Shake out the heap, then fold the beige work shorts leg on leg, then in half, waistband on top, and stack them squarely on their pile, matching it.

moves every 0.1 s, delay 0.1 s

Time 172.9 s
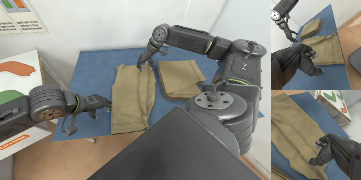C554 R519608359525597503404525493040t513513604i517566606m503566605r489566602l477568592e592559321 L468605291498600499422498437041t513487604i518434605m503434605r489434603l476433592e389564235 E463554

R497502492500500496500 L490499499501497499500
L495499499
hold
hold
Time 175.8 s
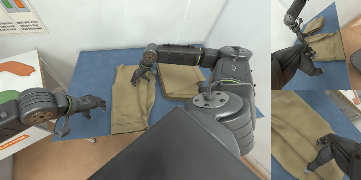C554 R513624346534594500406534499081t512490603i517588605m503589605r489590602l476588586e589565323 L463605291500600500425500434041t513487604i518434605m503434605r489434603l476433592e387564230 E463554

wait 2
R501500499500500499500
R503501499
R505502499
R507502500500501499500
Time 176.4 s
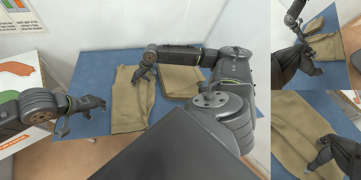C554 R514624346535594500406535499081t512490603i517588605m503589605r489590602l476588586e589565323 L463605291500600500425500434041t513487604i518434605m503434605r489434603l476433592e387564230 E463554

R509502500500501498500
R511501501500500497500
R513500501
R515498501501500497500
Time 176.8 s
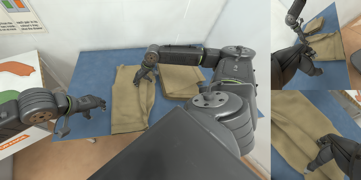C554 R517625346537593500407537499081t512490603i517588605m503589605r489590602l476588586e591564322 L463605291500600500425500434041t513487604i518434605m503434605r489434603l476433592e387564230 E463554

R516498500501500497500
R517498500500500497500
R517498501500500497500
R517498501500500497500
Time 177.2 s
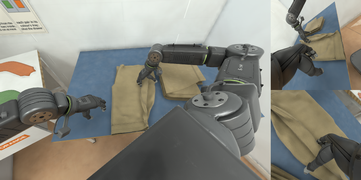C554 R523625347540592500408540499081t512490603i517588605m503589605r489590602l476588586e593562320 L463605291500600500425500434041t513487604i518434605m503434605r489434603l476433592e387564230 E463554

R517498501500500497500
R518498501
R518498501500500498500
R518498501
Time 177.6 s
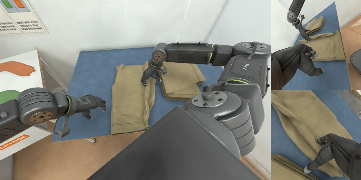C554 R530624348543590500410543499081t512490603i517588605m503589605r489590602l476588586e596559318 L463605291500600500425500434041t513487604i518434605m503434605r489434603l476433592e387564230 E463554

R518498501
R518498501500500498500
R518498501
R517497501
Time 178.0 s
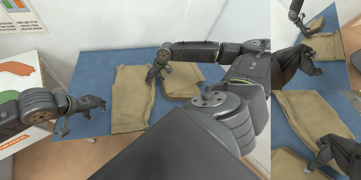C554 R536624348544590500410544499081t512490603i517588605m503589605r489590602l476588586e599555315 L463605291500600500425500434041t513487604i518434605m503434605r489434603l476433592e387564230 E463554

R516497501501500499500
R515496501
R514495500500500499500
R513492500
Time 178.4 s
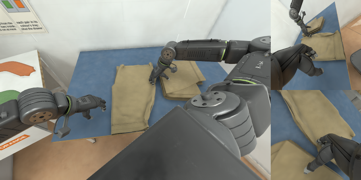C554 R542623349545589501411545500081t512490603i517588605m503589605r489590602l476588586e601551313 L463605291500600500425500434041t513487604i518434605m503434605r489434603l476433592e387564230 E463554

R512490500
R510489500
R508489500
R506490499
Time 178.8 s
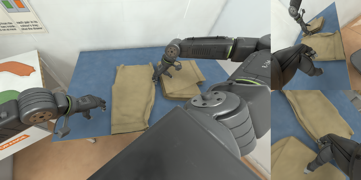C554 R546620350545589500411545499081t512490603i517588605m503589605r489590602l476588586e603548310 L463605291500600500425500434041t513487604i518434605m503434605r489434603l476433592e387564230 E463554

R504492499
R503494499
R502495499
hold
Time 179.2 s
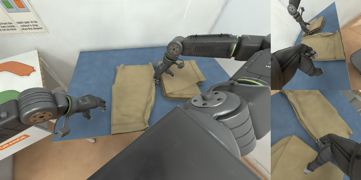C554 R547618350545589500411545499081t512490603i517588605m503589605r489590602l476588586e604546309 L463605291500600500425500434041t513487604i518434605m503434605r489434603l476433592e387564230 E463554

hold
hold
R500498499
R500496499
R500493499500501501500e502502498
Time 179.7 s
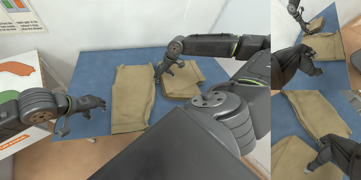C554 R547617350545589500411545499081t512490603i517588605m503589605r489590602l476588586e604546309 L463605291500600500425500434041t513487604i518434605m503434605r489434603l476433592e387564230 E463554

R500492499500501502500 L500500500
R500489499500501503500
R500487499500501503500 L499500501
R500484499501501504500
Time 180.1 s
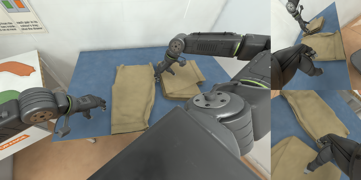C554 R547614350543590500410543500081t512490603i517588605m503589605r489590602l476588586e605546307 L463605292500600500425500434041t513487604i518434605m503434605r489434603l476433592e387564230 E463554

R501483498501501504500 L499499501
R501483498500501505500 L499499500
R501483499500502505500 L498499500
R499485500500503506500 L497499500500497500500
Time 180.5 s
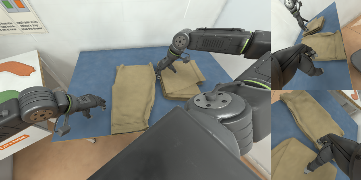C554 R547609350538592500408538502081t512490603i517588605m503589605r489590602l476588586e606543305 L463605292500600500425500434041t513487604i518434605m503434605r489434603l476433592e387564231 E463554

R496488499501504507500 L496499499501493499500
R488490499501505508500 L494500498502489499500
R479492498501506508500 L492500497502486499500
R469493499501506508500 L489500498502484499500
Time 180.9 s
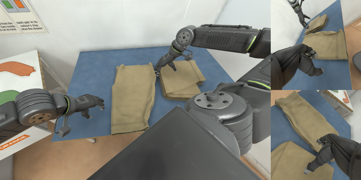C554 R545605350530595499405530507081t512490603i517588605m503589605r489590602l476588586e607541302 L461605292501600501431501428041t513487604i518434605m503434605r489434603l476433592e386565229 E463554

R461494499501506508500 L488500498502484499500
R454494499502506508500 L486501497502484499500
R449494498502507508500 L485501496502485499500
R445495497502507508500 L483501496502485499500
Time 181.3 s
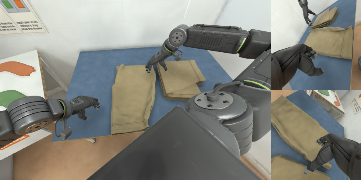C554 R533603350522597498403523513081t512490603i517588605m503589605r489590602l476588586e605545307 L458605292501600503445504417041t513487604i518434605m503434605r489434603l476433592e385566225 E463554

R443495497501507508500 L483501496502485499500
R443496497501506509500 L482501496503484499500e496502483
R444496497502506509500 L482501496503484499500e497500485
R447497497502506508500 L483501496502484499500e497502486
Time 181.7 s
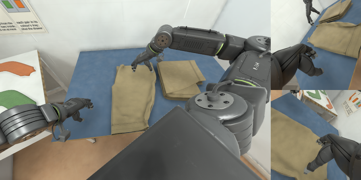C554 R513602350513599498403513522081t512490603i517588605m503589605r489590602l476588586e598554317 L452605291502600506461506408041t513487604i518434605m503434605r489434603l476433592e384567219 E463554

R451497496502506508500 L484501496502485499500
R458498496502506508500 L485501497502485499500
R464499494502506508500 L486501497503486499500
R469500491503507507500 L488501497503487500500
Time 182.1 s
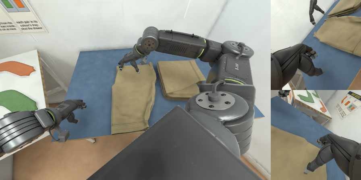C554 R494601349503600500405503530081t512490603i517588605m503589605r489590602l476588586e588562325 L445606290502600510482510402041t513487604i518434605m503434605r489434603l476433592e383568214 E463554

R472501488503507507500 L489501496503488500500
R474502484503506506500 L489501497503489501500
R475503480503506506500 L489501497504489501500
R476504475503506506500 L489502497504489501500
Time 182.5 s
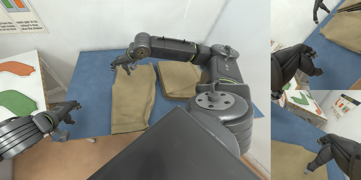C554 R484601345495600503407495537081t512490603i517588605m503589605r489590602l476588586e582567328 L441606290500599513496513401041t513487604i518434605m503434605r489434603l476433592e383570211 E463554

R476505471503506506500e482514506 L489501497504489500500
R477506467503506506500 L490502497503489500500
R479506465502506506500 L490502497503490500500
R482507464502506506500 L491502497503490501500
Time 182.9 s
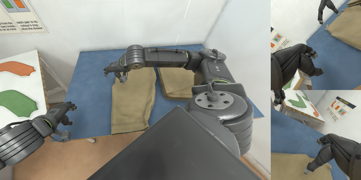C554 R476603337490599507411488543081t512490603i517588605m503589605r489590602l476588586e576572330 L438607289498599517508517402041t513487604i518434605m503434605r489434603l476433592e383572208 E463554

R484507465502505505500 L491502497503491501500
R487507468502505504500 L492501498503492501500
R489506471502504504500 L494501498503493500500
R492505474501504503500 L495501498502493500500
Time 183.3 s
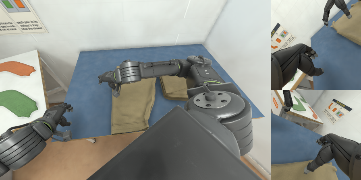C554 R469606324484598511415481550081t512490603i517588605m503589605r489590602l476588586e568580331 L434608289495598521519521404041t513487604i518434605m503434605r489434603l476433592e384574207 E463554

R493504477501503503500 L496501499502494500500
R495504481501502503500 L497501499
R496503485501502502500 L497501499501497500500
R497502488e491501503 L498501499501497501500
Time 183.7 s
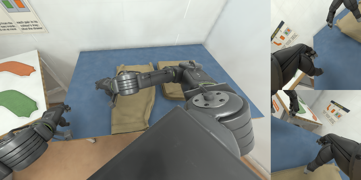C554 R467608317481597513418477552081t512490603i517588605m503589605r489590602l476588586e563587330 L432608289494597522525523406041t513487604i518434605m503434605r489434603l476433592e384575206 E463554

R498502491e492493506
Re496491506 L500500500
hold
hold
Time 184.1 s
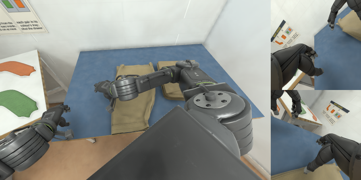C554 R466609314481597513419476553081t512490603i517588605m503589605r489590602l476588586e560586331 L432609289493597523527524407041t513487604i518434605m503434605r489434603l476433592e384576206 E463554

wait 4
R501500500
hold
hold
hold
B498501497
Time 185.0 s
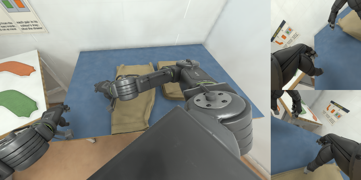C554 R466609315481597513419477553081t512490603i517588605m503589605r489590602l476588586e560585331 L432609289493597523527524407041t513487604i518434605m503434605r489434603l476433592e384576206 E463554

B493503487
L501499498 B487506473
B480509459
B474512448
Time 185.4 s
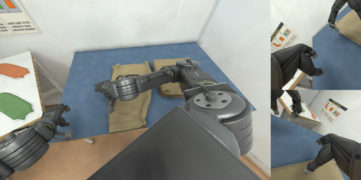C554 R466609314481597513419477553081t512490603i517588605m503589605r489590602l476588586e558585332 L432609288493597523527524407041t513487604i518434605m503434605r489434603l476433592e385576205 E463554

B470515439
B467517432
B465518429
B465518429
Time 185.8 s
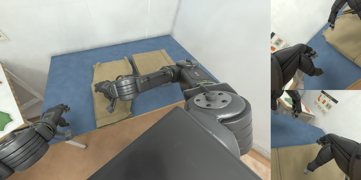C554 R466609314480597513419477553081t512490603i517588605m503589605r489590602l476588586e556585334 L432608289493597523527524407041t513487604i518434605m503434605r489434603l476433592e384576205 E463554

B467517431
B469515437
B473513446
B479510457
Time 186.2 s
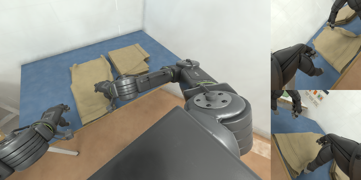C554 R466609315480597513419476553081t512490603i517588605m503589605r489590602l476588586e560585332 L432608289493597523527524407041t513487604i518434605m503434605r489434603l476433592e384576207 E463554

B485507469
B492503484
hold
hold
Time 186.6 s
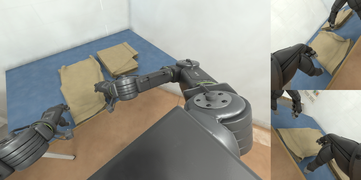C554 R466609315480597513419476553081t512490603i517588605m503589605r489590602l476588586e560585332 L431608289493597523527524407041t513487604i518434605m503434605r489434603l476433592e384576207 E463554

hold
hold
hold
R501499499
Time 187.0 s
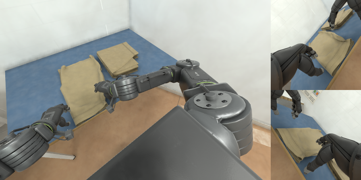C554 R466609315481597513419477553081t512490603i517588605m503589605r489590602l476588586e560585331 L432609289493597523527524407041t513487604i518434605m503434605r489434603l476433592e384576206 E463554

hold
hold
E508499
E532495
E565490
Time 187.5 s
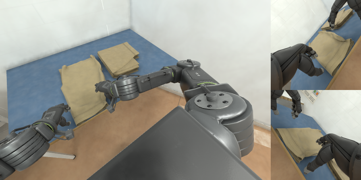C554 R467609315481597513419477554081t512490603i517588605m503589605r489590602l476588586e561585331 L432609289493597523527524407041t513487604i518434605m503434605r489434603l476433592e384576207 E463554

E595485
E610483
E607484
E584487
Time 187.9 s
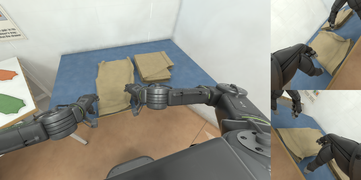C551 R504610321488597520447477581081t512490603i517588605m503589605r489590602l476588586e596587298 L462610312503597524487524404041t513487604i518434605m503434605r489434603l476433592e385577255 E487551

hold
hold
hold
hold
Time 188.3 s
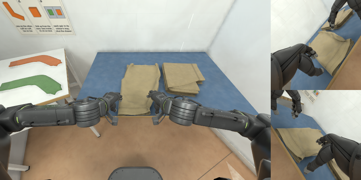C549 R524611318492597522466477591081t512490603i517588605m503589605r489590602l476588586e610587276 L481611318508597523466524409041t513487604i518434605m503434605r489434603l476433592e394578280 E499549

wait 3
R498502499t500508501i500496501m500496500r500495500l500497502 L500502499t500504500i500496500m500496500r500495500l500495500
R497505499500501500500t500509501i500495501m500490500r500490500l500493504 L501505499500499500500t500510500i500490500m500491500r500490500l501491499
R494512499500502500500t500508501i500496500m500495500r500494500l500496502e494502505 L501512499500497500500t500512500i500488500m500488500r500488500l501491498
R492517499500503500500t500504500m500495500r500494500l501496502e493497510 L502517499500496500500
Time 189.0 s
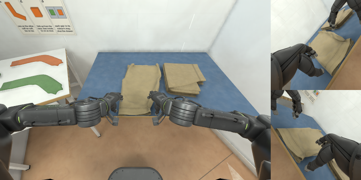C549 R524612318492597522467477591075t513496604i517583606m503585605r489585602l476585588e609588275 L482611318508597523466524409048t513491604i518430605m503430605r489429603l476427592e395578281 E500549

R490520499501504500500m500496500l500498501e492493515 L502522499500495500500l500496499
R490522499501505500500i501503498e491490518 L503523499500494500500l500498500
R492523499501505501500i501503498m500498500e491488517 L502523499500494499500l500499500e508510503
R494523499500504501500i500503498e491487516 L502523499501494500500l500499500e507499509
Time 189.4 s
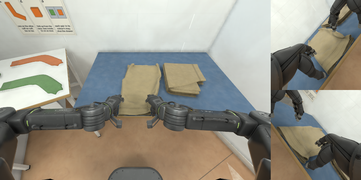C549 R521618318494597523472476593067t513500604i517579607m503579605r489579602l476580590e607587279 L483618318507597523471524407066t513500604i518422605m503421605r489421603l477421590e397583281 E500549

R497522499500503500500t500504500i500506498m500499500e493493510 L501522499501496500500e506497508
R499521499t500515501i500501500m500496500e496501504 L500522499e504501504
R500520499500501500500t500499500i500503498m500501500e498506499 L500520498
R500518499m500501500 L500518499
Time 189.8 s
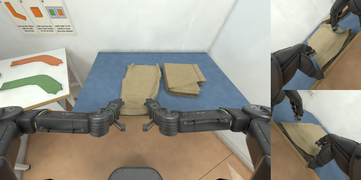C549 R520627318494597524476475594061t513505605i517580607m503577605r489579602l476580590e604584283 L483627318506597524477525406066t513500604i518422605m503421605r489421603l477421590e399584283 E500549

R500513499i500503498m500502500 L500513499
R500509499i500503498 L500509499
Ri500503498 L500504499
Ri500503498
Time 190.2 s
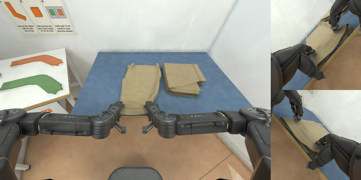C549 R520632318494597524476476594066t513500604i517579607m503578605r489579602l476580590e604586282 L483632318506597524477524406066t513500604i518422605m503421605r489421603l477421590e399586282 E500549

Rt500512501i500502500m500497500r500498500l501498501
Rt501525499i500496501m500493500
Rt502535495i500489501m500490499
Rt500489499i501503498m500503500r500502500l500501500
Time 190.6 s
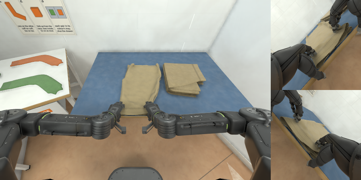C549 R520632318494597524476476594054t513511605i517579607m503576605r489578602l477579590e604587282 L483632318506597524477524406066t513500604i518422605m503421605r489421603l477421590e399586282 E500549

R500501499 L500501499
R500502499t499475501i500507497 L500502499
R500504499t500493499i500501499m500499500r500497500l500499500 L500504499
R500505499t500497500i500498500m500501500r501500500l500501499 L500505499
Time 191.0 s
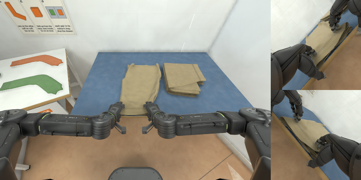C549 R520633318494597524476476594063t513503605i518580605m503578605r489579602l477579590e604587282 L483633318506597524477524406066t513500604i518422605m503421605r489421603l477421590e399586282 E500549

R500505499 L500505499
R500505499 L500505500
R500505499m500501500r500501500 L500505500
R500506499 L500505499
